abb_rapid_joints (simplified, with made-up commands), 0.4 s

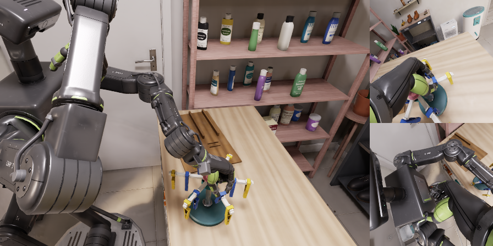R joints 115 38 -56 106 -25 100 -111, 174 -93 526, -82 1 -57, 42 68 -60, 49, tips 15 15 124, 21 79 125, 4 79 125, -12 80 122, -27 82 110. L joints 89 -16 -93 58 49 -81 104, 570 -178 181, 13 -20 -97, -93 -36 -5, 7, tips 15 -31 124, 15 -63 126, 7 -44 66, -10 -42 59, -21 -41 54. Torso joints 456. Base. Camera 437 -623 759, 3 81 -59, 100 -2 2
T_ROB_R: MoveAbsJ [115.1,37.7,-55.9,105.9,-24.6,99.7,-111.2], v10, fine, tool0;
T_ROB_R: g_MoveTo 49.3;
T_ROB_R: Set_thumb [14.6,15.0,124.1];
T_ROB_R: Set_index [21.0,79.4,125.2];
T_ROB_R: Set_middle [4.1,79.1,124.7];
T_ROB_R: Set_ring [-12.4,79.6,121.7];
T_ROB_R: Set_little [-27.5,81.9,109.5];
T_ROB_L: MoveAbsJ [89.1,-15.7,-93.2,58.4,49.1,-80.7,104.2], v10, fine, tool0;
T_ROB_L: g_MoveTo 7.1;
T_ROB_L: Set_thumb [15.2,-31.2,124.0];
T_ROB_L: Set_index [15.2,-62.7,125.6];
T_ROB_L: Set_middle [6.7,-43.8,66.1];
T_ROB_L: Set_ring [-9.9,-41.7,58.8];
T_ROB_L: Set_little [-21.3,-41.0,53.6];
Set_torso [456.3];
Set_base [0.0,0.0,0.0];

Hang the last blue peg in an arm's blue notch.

T_ROB_R: g_MoveTo 49.6;
T_ROB_R: Set_thumb [14.6,14.7,124.1];
T_ROB_R: Set_index [21.0,79.6,125.0];
T_ROB_R: Set_middle [4.0,79.2,124.8];
T_ROB_R: Set_ring [-12.5,79.4,121.7];
T_ROB_R: Set_little [-27.3,81.8,109.7];
T_ROB_L: MoveAbsJ [88.2,-15.4,-93.7,59.0,48.4,-80.4,104.9], v30, fine, tool0;
T_ROB_L: g_MoveTo 0.0;
T_ROB_L: Set_thumb [15.6,-35.7,123.0];
T_ROB_L: Set_index [16.3,-58.1,124.4];
T_ROB_L: Set_middle [6.6,-44.5,65.7];
T_ROB_L: Set_ring [-9.9,-41.6,58.7];
T_ROB_L: Set_little [-20.9,-41.0,53.7];
